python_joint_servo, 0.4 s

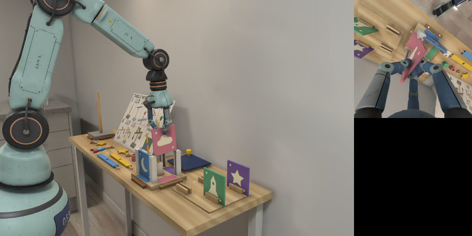R joints -20 3 115 -5 50 -98, 374 133 205, 6 1 -100, -51 86 -2, 1, tips 0 -10 146, 4 6 144, -6 5 144. Torso joints 231. Base. Camera 335 -856 462, 9 97 -21, 100 -10 -2
arm.servo_j([-0.347, 0.045, 2.008, -0.084, 0.866, -1.714])
arm.gripper.move(0.001)
arm.move_thumb(0.000, -0.010, 0.146)
arm.move_index(0.004, 0.006, 0.144)
arm.move_middle(-0.006, 0.005, 0.144)
torso.move(0.231)
base.move(0.000, 0.000, 0.000)

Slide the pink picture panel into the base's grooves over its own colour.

arm.servo_j([-0.352, 0.081, 2.000, -0.100, 0.868, -1.698])
arm.gripper.move(0.029)
arm.move_thumb(0.000, 0.016, 0.128)
arm.move_index(-0.024, -0.014, 0.117)
arm.move_middle(0.021, -0.012, 0.120)
